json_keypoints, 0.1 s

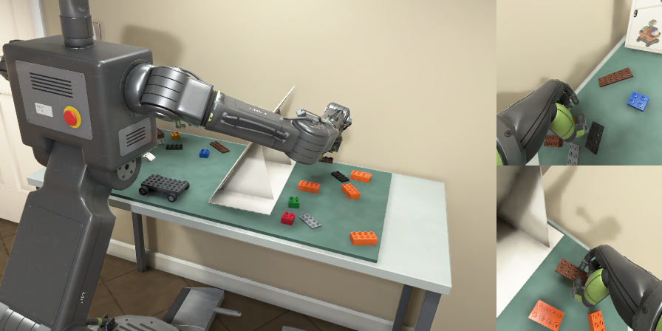R 582 -419 87, -4 12 -99, 98 19 -1, 7, tips 18 31 106, 18 63 107, 6 44 65, -10 43 57, -22 41 53. L 583 100 88, 0 0 -100, -98 18 0, 11, tips 17 -29 106, 17 -66 108, 6 -43 74, -10 -41 66, -21 -39 59. Base. Camera -657 -748 693, 81 38 -45, 44 -90 4
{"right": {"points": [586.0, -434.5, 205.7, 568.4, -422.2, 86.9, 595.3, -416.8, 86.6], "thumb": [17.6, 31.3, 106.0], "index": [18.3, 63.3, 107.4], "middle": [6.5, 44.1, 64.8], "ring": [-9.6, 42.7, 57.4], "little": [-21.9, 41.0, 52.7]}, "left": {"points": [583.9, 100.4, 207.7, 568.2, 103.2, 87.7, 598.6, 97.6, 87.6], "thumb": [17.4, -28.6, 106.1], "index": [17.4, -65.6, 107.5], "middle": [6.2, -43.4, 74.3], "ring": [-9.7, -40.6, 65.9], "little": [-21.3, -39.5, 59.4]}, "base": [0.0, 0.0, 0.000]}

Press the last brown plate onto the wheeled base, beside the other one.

{"right": {"points": [581.9, -432.3, 209.1, 568.8, -419.5, 90.0, 588.4, -415.6, 90.0], "thumb": [17.7, 34.2, 104.9], "index": [18.8, 60.2, 106.2], "middle": [6.5, 44.1, 64.9], "ring": [-9.7, 42.7, 56.6], "little": [-21.4, 40.8, 52.4]}, "left": {"points": [580.1, 102.7, 209.5, 564.8, 105.3, 89.5, 595.5, 99.6, 89.5], "thumb": [17.3, -28.4, 105.5], "index": [17.6, -65.3, 107.4], "middle": [6.2, -43.5, 74.1], "ring": [-9.8, -40.8, 66.1], "little": [-20.8, -39.1, 59.0]}, "base": [-20.3, 26.4, -0.099]}
